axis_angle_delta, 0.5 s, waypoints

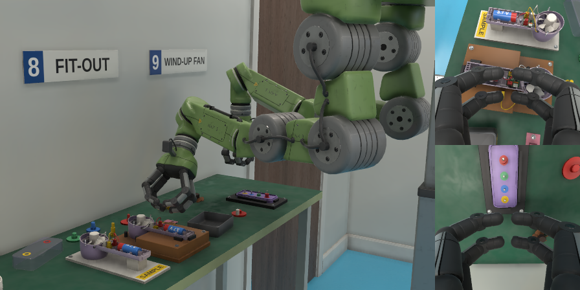R 501 -233 902, 0 0 -100, 0 100 0, 9, tips 18 -12 130, 18 13 130, -18 12 130, -18 -12 131. L 472 179 881, -7 62 -78, 99 13 1, 9, tips 18 12 131, 18 -12 131, -18 -13 131, -18 13 130. Base. Camera -231 1123 1255, 50 -84 -19, -86 -51 2

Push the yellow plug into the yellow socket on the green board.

right position: 0.0 -0.1 0.0; gripper: 0.9; thumb: 0.0 0.0 0.0; index: 0.0 0.0 0.0; middle: 0.0 0.0 0.0; ring: 0.0 0.0 -0.1
left position: -0.6 -1.5 -1.8; rotation: 0.98 0.13 -0.13 10.5; gripper: 0.9; thumb: 0.0 0.0 0.0; index: 0.0 0.0 0.0; middle: 0.0 0.0 0.0; ring: 0.0 0.0 0.1
base: 0.0 0.0 0.0
